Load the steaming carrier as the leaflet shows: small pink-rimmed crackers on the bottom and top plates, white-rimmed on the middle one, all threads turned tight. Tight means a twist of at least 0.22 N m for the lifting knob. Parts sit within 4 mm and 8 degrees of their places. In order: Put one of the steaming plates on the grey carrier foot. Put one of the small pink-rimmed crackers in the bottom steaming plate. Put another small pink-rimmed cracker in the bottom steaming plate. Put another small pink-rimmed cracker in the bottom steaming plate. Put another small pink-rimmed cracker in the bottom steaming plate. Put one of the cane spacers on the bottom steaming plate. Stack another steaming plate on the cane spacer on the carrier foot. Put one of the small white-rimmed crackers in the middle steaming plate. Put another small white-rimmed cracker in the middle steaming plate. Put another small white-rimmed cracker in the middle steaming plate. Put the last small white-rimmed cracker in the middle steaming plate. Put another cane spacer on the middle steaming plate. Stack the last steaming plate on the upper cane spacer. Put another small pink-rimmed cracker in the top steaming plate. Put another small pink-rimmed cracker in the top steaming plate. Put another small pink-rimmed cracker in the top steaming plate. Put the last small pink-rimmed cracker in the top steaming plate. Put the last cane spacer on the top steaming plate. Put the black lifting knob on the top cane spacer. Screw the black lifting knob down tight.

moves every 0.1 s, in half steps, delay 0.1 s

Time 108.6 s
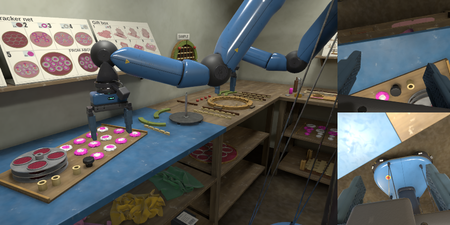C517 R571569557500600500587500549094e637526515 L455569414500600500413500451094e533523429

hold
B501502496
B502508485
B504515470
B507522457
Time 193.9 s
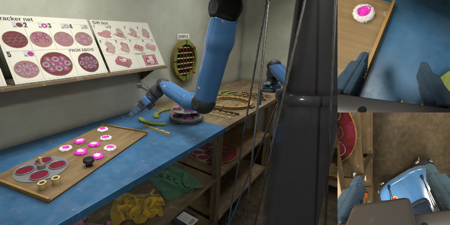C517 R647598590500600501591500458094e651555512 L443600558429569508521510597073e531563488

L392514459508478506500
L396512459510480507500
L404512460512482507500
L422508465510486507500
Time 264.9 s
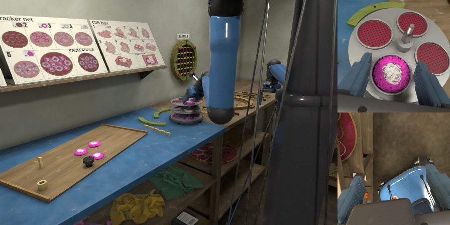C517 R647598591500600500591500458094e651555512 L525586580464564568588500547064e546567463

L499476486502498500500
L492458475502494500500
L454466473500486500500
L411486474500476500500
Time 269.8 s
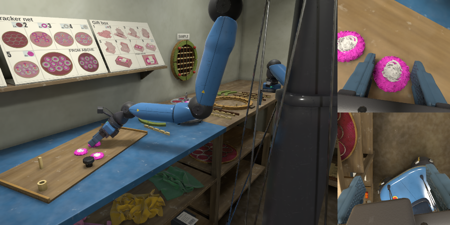C517 R647598590500600501591500458094e651555512 L409613500423564501501500600055e529565474

L509462523500504498500
L521466555500506494500
L531478586500508494500
L534482600500510494500
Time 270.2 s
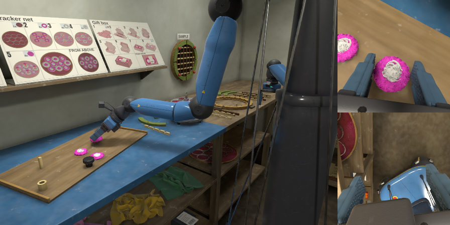C517 R647598590500600501591500458094e651555512 L411607506425566503504500600055e529565474

L536482602500510494500
L538480601500510496500
L540478599500508498500
L544474595502508498500
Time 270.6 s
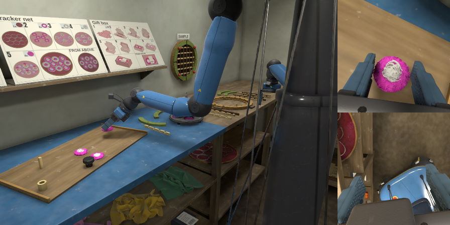C517 R647598591500600500591500458094e651555512 L419603528427568508511500599055e528564479

L546472595502510500500
L548472591502508500500
L552470589502508500500
L555466588504508500500
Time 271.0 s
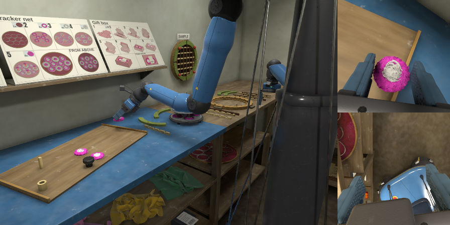C517 R647598591500600501591500458094e651555512 L431597552428568513517499598055e528563487

L559468586504506500500
L561468582504506500500
L565466578504506500500
L569464575504506502500
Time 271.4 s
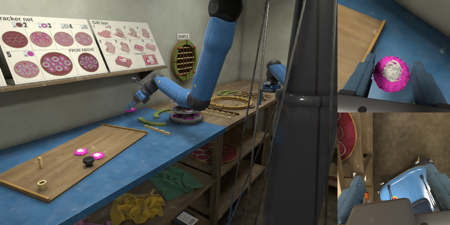C517 R647598590500600501591500458094e651555512 L443590568429568518522497598055e529562492

L571464575504506502500
L574466569506506500500
L578466565506506500500
L582466561506504500500
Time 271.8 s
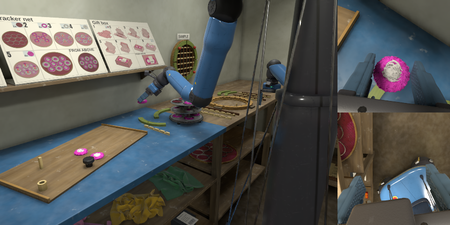C517 R647598591500600500591500458094e651555512 L461582586429566524526493596055e533560500

L585466557506504500500
L587468552504504500500
L591470546504502500500
L596472542506502500500
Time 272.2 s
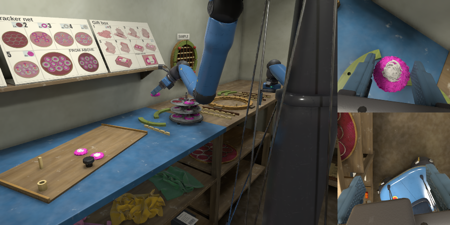C517 R647598591500600500591500458094e651555512 L480575598429565528529490595055e539558507

L598476536
L600478530504500498500
L603482523
L603490513
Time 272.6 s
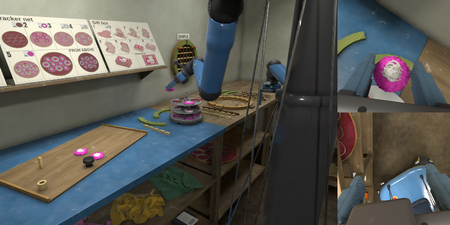C517 R647598591500600500591500458094e651555512 L502569605429564531529487595055e546556511

L604494505500498500500
L605504493496496500500
L601514480494494500500
L592528468490492501500
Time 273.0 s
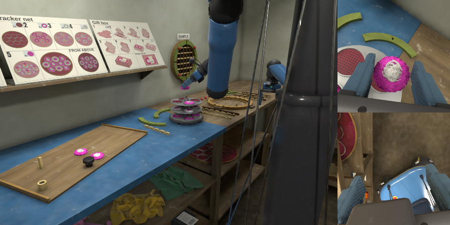C517 R647598591500600500591500458094e651555512 L525570605429564528527488595055e555554512

L579536457486492503500
L559536456486492503500
L536532462488492503500
L517518477
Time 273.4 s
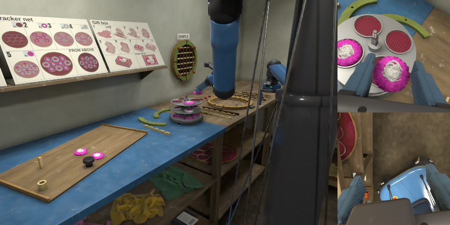C517 R647598591500600500591500458094e651555512 L540576597426564519523497597055e560554511

L504506492498498502500
hold
hold
L484506503
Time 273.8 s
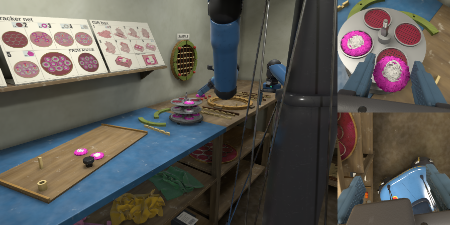C517 R647598591500600500591500458094e651555512 L542578594424564516520500598055e561555510

L468516506500500498500
L464524506
L472526506
L484522503
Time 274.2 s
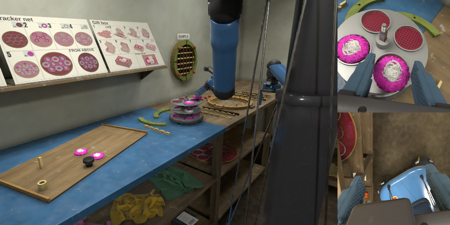C517 R647598591500600501591500458094e651555512 L536582595425564515520500598055e558555510

L496518502500500500509
hold
hold
hold
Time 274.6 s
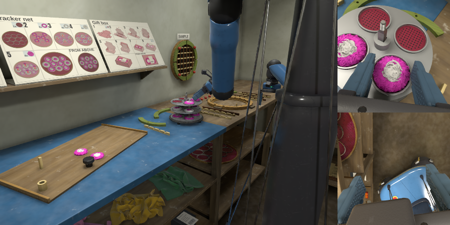C517 R647598591500600500591500458094e651555512 L535586596425564515520500598056e558555510

hold
hold
L500500498
hold
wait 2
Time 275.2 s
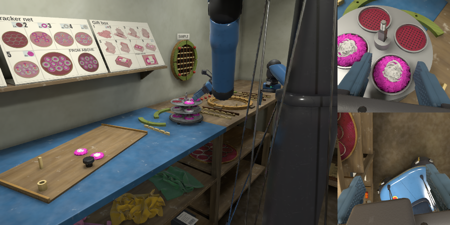C517 R647598591500600500591500458094e651555512 L535586596425564516520500598064e558555510

L506476496
L502454492500494500500
L465456488502482500500
L421470481502470500500
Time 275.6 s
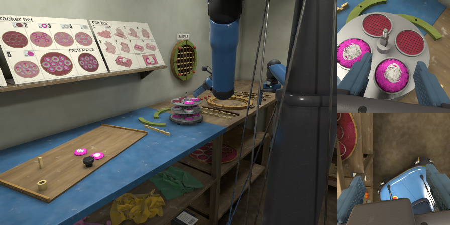C517 R647598590500600500591500458094e651555512 L534579595425564513517499599064e558555510

L399484476502466500500
L396492471502466500500
L398496468500466500500
L400500464500466500500
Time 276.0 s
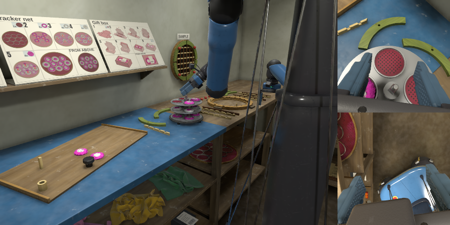C517 R647598591500600500591500458094e651555512 L512576589424564495491498600064e552554514

L404504458500466502500
L405506454500468502500
L407508452500468502500
L409510448500468502509
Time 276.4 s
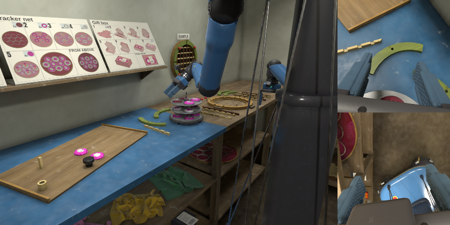C517 R647598591500600501591500458094e651555512 L488578579428564473464498593064e540552516

L413512442500470500500
L416514439498470500500
L420516435498470502500
L422518433498470502500
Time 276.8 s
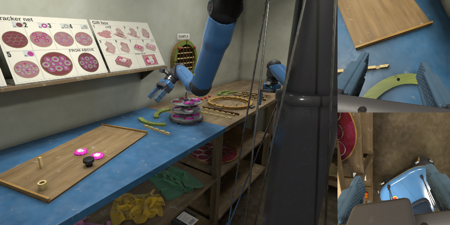C517 R647598591500600501591500458094e651555512 L472581567435563458445499584073e533552516

L426520429498470500500
L429520425498470500500
L433520422498472502500
L437522420498472502500
